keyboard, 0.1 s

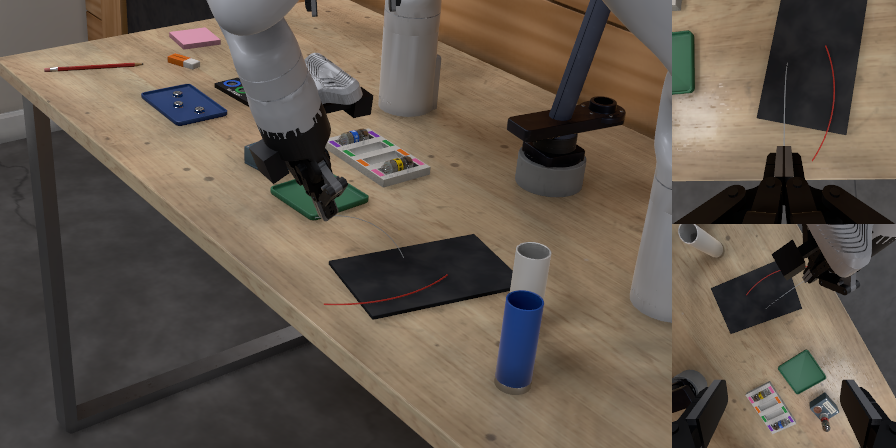R 37 397 1243, 10 99 -9, -99 9 -6, 85. L 11 601 1128, 30 91 29, 56 8 -83, 0. Camera 731, 2 49 87, 100 -4 0

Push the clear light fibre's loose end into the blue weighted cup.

L> d5 r18 s8 k1 e2 j2
